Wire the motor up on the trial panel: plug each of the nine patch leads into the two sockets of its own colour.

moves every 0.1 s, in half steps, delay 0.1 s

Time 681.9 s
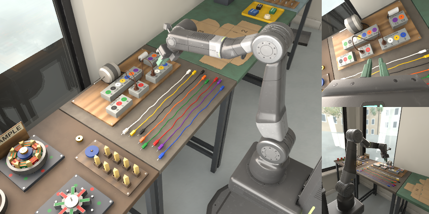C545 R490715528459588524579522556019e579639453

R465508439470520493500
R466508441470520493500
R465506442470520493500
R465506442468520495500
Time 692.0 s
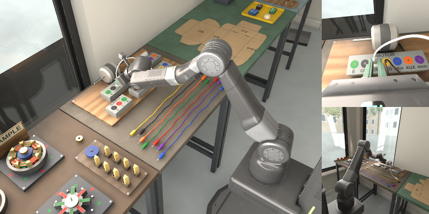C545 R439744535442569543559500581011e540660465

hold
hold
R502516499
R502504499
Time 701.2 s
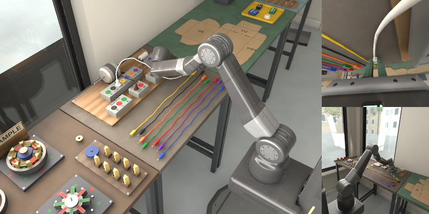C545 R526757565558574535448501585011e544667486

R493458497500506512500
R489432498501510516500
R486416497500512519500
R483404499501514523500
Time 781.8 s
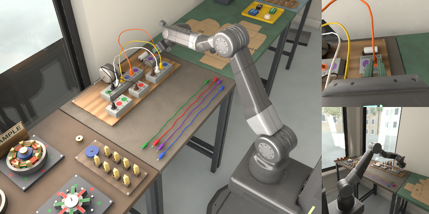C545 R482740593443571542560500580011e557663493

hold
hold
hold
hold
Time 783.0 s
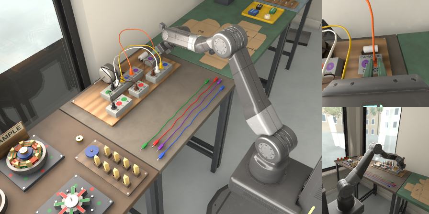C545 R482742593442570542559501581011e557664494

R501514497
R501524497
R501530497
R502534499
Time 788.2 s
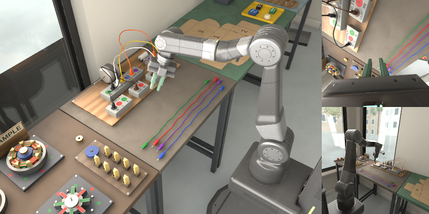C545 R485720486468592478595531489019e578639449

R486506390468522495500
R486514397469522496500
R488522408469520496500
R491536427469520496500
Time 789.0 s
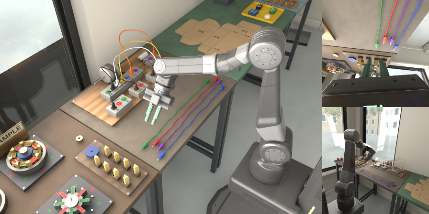C545 R480736456462578450586510450019e573640448

R502570499477516498500
R502552499484512498500
R503534501489508498500
R503518501494504499500
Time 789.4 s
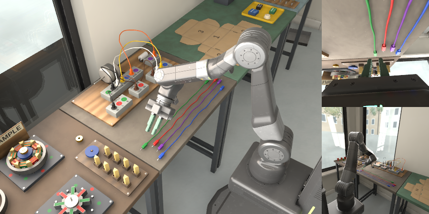C545 R480748456458571444581501441019e565643453

hold
hold
R491508487
R480520473
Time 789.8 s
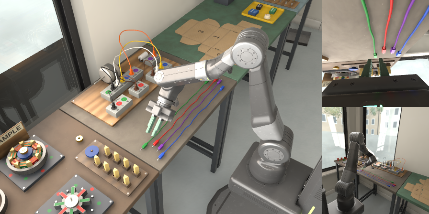C545 R480750455458571444580500440019e564644453

R478526469
R483526473498500501500
R486524478
R490520485
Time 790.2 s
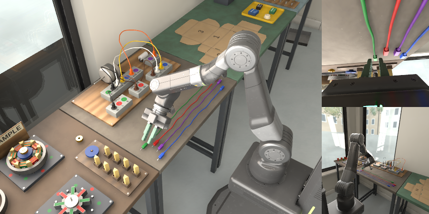C545 R475756449458570443580500440019e558646453

R496510491
hold
hold
R503498501500500500481
hold
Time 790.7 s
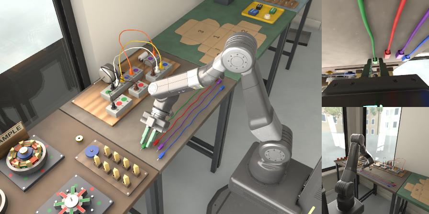C545 R475757448458570443580500441019e557647452

hold
hold
hold
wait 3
R497480507506496501500
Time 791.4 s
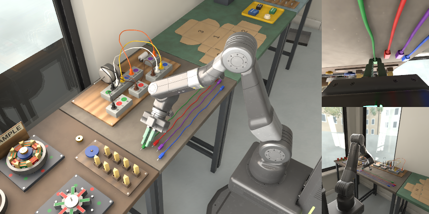C545 R475757448458570443580500441011e557647452

R494460513510492501500
R490438518516490502500
R487424525519486504500
R484410530524484504500
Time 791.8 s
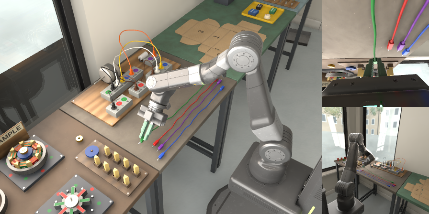C545 R472746452461576448585507447011e562644450

R480404532525482503500
R480404535527480504500
R480412539528480506500
R478428543529480505500
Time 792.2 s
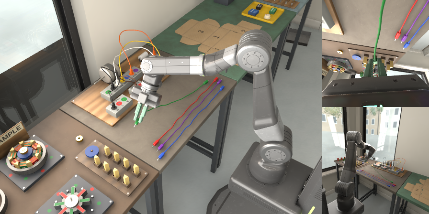C545 R468726460465584458591519462011e567642447

R476446544531478504500
R474464548532478505500
R474476548530478507500
R477482548529478505500
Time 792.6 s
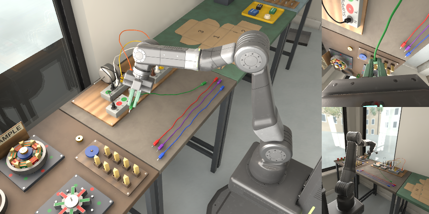C545 R462717470468591473594528483011e564643448

R477484548529478505500
R477486548532478505500
R476486547532478505500
R477486546529478505500
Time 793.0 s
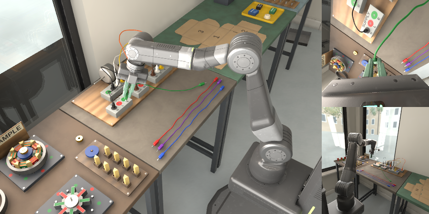C545 R456714480468594489594533506011e559645449

R477486548529480505500
R478486547532480505500
R477486546532478505500
R477486546530478507500
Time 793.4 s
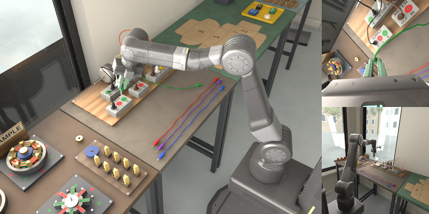C545 R451711490466594505590532528011e555647449

R478486547530478507500
R480488546532478505500
R480488546531478504500
R479488545529480505500
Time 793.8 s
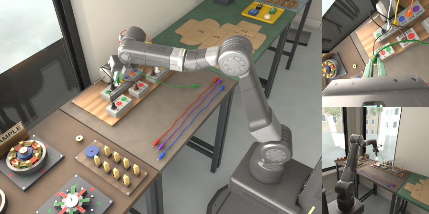C545 R446709500460590519583526550011e553649450

R479488545530480507500
R481490544532478505500
R481496544531478504500
R477518541529478505500
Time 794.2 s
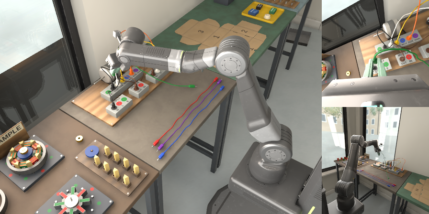C545 R441708510453583532573515567011e551650452

R476544537528480506500
R480568527525484505500
R483580518518488502500
R484586513514490503500
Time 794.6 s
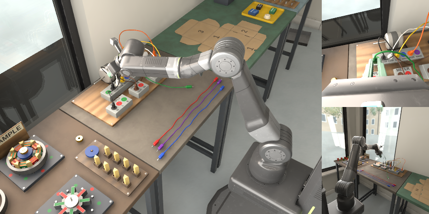C545 R436721516447575539563504577011e547653454

R486582511509492503500
R483572514508494502500
R479558516506496501500
R478540514504498502500
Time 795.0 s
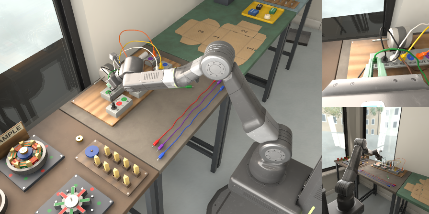C545 R431737519444572541559500580011e539658457

R483518514
R491504508500500500500
hold
hold
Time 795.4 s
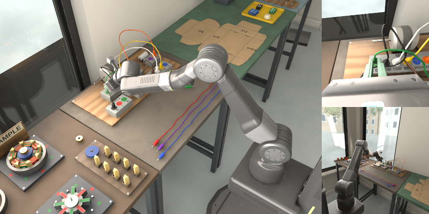C545 R429740521443571542559500581011e537661458

hold
R503500501
R503504501
R503512501
R503518501501500502500
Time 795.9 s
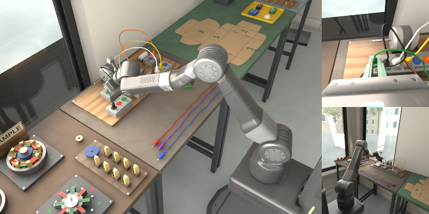C545 R429741521443571542559500581011e536661458

R503514501
hold
hold
hold
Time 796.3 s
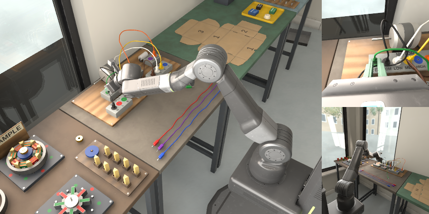C545 R429743521443571542559500581011e536662458

R502512499
R502522499
R503528501
R503532501
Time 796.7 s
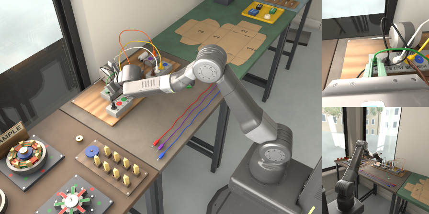C545 R429744521442570542559500581011e535662459

R503528501
R503526501
R503516501
R503504501
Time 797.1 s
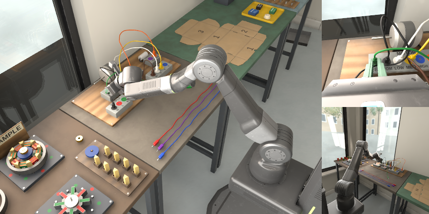C545 R429744521442569543559500581011e535662459

R503500501
R503496501
hold
hold
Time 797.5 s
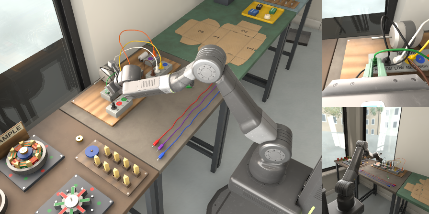C545 R429744521443571542559500581011e535662459

hold
R503500501
R503502501500500500510
R503504501500500500508
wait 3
